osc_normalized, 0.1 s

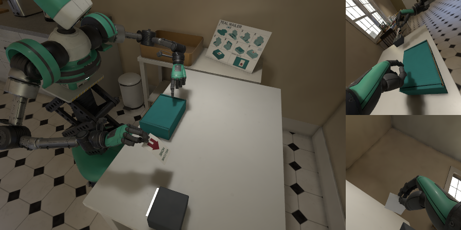R 600 -250 935, 83 32 -46, 43 14 89, 0, tips 15 42 124, 24 53 125, 6 54 124, -10 42 56, -22 42 51. L 550 155 880, 6 -13 -99, -39 91 -14, 0, tips 33 -78 95, 28 -110 121, 5 -40 64, -10 -38 59, -22 -38 54. Base. Camera 867 -607 1476, -29 66 -69, 92 40 1

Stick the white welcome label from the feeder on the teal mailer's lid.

[-0.032, 0.080, 0.005, 0.018, 0.007, -0.019, 0.99, 0.000, 0.000, 0.000, 0.000, 0.000, 0.000, 0.000, 0.000, 0.000, 0.000, 0.000, 0.000, 0.000, 0.000, 0.000, 0.000, 0.000, 0.000, 0.000, 0.000, 0.000, 1.00, 0.000, 0.000, 0.000, 0.000, 0.000, 0.000, 0.000, 0.000, 0.000, 0.000, 0.000, 0.000, 0.000, 0.000, 0.000, 0.000, 0.000, 0.000]
